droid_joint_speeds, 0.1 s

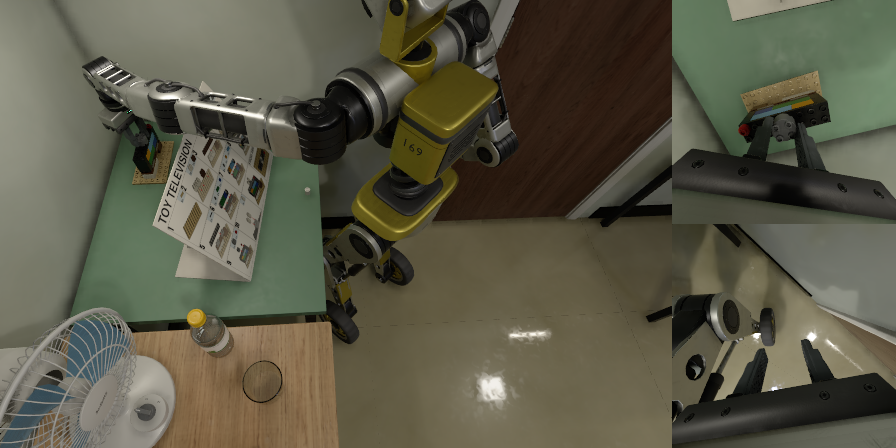R joints -44 0 10 101 8 -58 -22, 84 -272 575, 0 0 -100, 18 -98 0, 48. L joints 81 29 -101 27 -79 77 -164, 592 378 869, -1 -1 -100, -31 95 -1, 31. Torso joints 431. Base. Camera -290 560 1677, 33 -39 -86, -72 -69 4

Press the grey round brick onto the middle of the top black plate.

[0.00, 0.00, 0.00, 0.01, 0.00, 0.00, 0.00, 0.57, 0.03, 0.08, -0.01, 0.17, -0.02, -0.01, 0.09, 0.81, -0.001, 0.000, 0.000, 0.00]
